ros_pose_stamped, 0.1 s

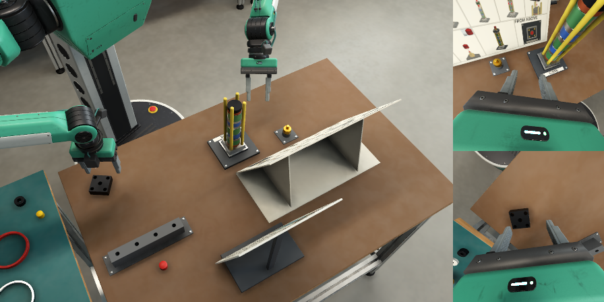R 403 -324 96, 0 1 -100, 75 66 0, 75. L 581 164 118, 46 -54 -70, -76 -65 0, 48. Camera 1061 -548 1080, -36 42 -83, 76 65 0
right_pose: {position: {x: 0.4029, y: -0.3242, z: 0.0957}, orientation: {x: -0.411, y: -0.912, z: -0.002, w: 0.002}}
right_gripper: {position: 0.0755}
left_pose: {position: {x: 0.5813, y: 0.1635, z: 0.1179}, orientation: {x: 0.837, y: -0.386, z: 0.352, w: 0.163}}
left_gripper: {position: 0.0476}

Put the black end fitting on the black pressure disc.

right_pose: {position: {x: 0.3905, y: -0.3500, z: 0.0779}, orientation: {x: -0.438, y: -0.899, z: 0.002, w: 0.000}}
left_pose: {position: {x: 0.5814, y: 0.1634, z: 0.1175}, orientation: {x: 0.837, y: -0.386, z: 0.352, w: 0.163}}
